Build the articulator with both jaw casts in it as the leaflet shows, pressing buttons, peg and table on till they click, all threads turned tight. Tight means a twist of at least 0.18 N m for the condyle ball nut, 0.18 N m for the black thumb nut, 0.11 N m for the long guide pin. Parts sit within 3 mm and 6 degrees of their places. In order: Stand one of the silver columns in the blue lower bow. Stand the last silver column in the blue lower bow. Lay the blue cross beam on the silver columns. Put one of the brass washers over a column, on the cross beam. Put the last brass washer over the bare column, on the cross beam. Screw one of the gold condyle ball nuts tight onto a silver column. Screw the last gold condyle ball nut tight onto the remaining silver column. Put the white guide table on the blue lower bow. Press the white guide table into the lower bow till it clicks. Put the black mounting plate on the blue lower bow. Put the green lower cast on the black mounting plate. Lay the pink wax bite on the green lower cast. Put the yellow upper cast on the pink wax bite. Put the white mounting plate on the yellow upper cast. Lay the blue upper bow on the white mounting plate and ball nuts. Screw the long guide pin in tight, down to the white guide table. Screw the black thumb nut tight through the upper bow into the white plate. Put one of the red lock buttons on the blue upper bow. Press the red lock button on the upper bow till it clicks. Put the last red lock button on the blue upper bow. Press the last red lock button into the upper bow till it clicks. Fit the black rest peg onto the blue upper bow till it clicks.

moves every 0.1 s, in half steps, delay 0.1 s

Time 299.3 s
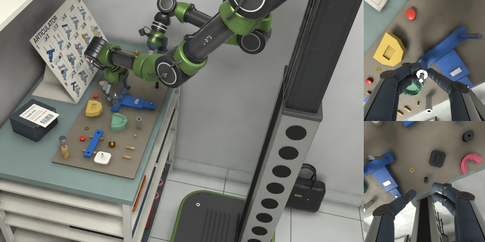C544 R494745588500600500552500585031t500475645i512524647m488524647e582694567 L459761550496600496584505554008t500512644i512486646m488487646e513679492

hold
Lt500493498i500507498
L502502498498500500500t500492497i500508497m500506498
Lt500491496i500509497m500507497
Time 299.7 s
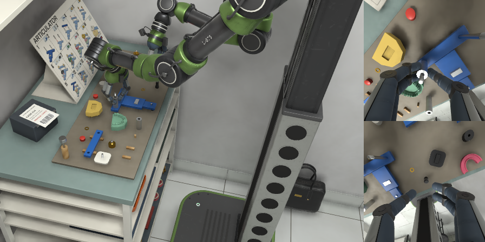C544 R495745588500600500552500585031t500475645i512524647m488524647e582694567 L459761550496600496584506554009t500513644i512486646m488487645e512679493

Lt500490496m500508497
L502498498500500500500
hold
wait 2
Lt500492497i500508497m500506498
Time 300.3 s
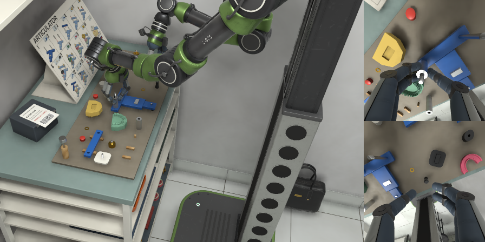C544 R494745588500600500552500585031t500475645i512524647m488524647e582694567 L459761550496600495584506554008t500512644i512486646m488488645e512679493

Lt500497499i500503499m500503499
Lt500501500i500499500m500499500
Lt500502500i500498500m500498500
Lt500503500i500497500m500497500
Lt500504500i500496500m500496500
Lt500507500i500494500m500493500
Lt500506501m500494501
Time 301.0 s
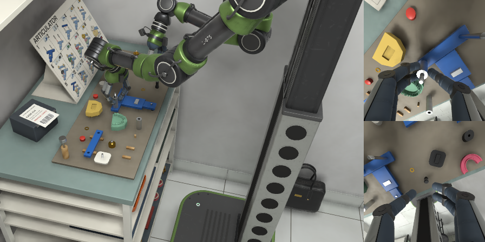C544 R494745588500600500552500585031t500475645i512524647m488524647e582694567 L459761550496600495584506554015t500516644i512483646m488484646e512679493

Lt500505501
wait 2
Lt500501500
hold
L502486500
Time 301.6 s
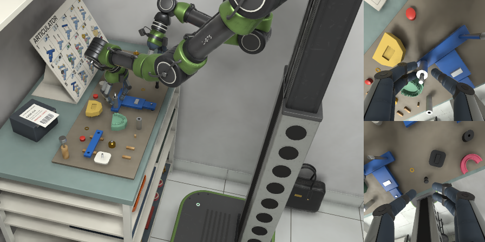C544 R494745588500600500552500585031t500475645i512524647m488524647e582694567 L459761550496600495584506554027t500523645i512478646m488479647e512679493

L504470499t500503500i500498500m500497500
L504452497
L504440497
L500442492500516500500
